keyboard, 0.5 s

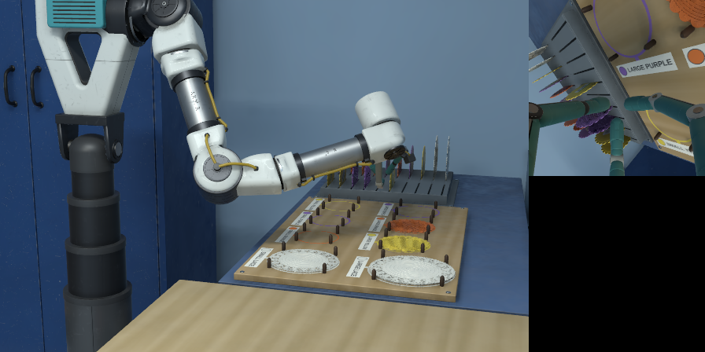R 287 405 1833, 17 61 77, -92 39 -10, 18, tips 0 -15 199, 13 8 199, -13 8 200. Base. Camera 1300, 0 22 98, 100 0 0

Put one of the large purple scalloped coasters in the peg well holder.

> a14 w101 i4 e14 j14 x1
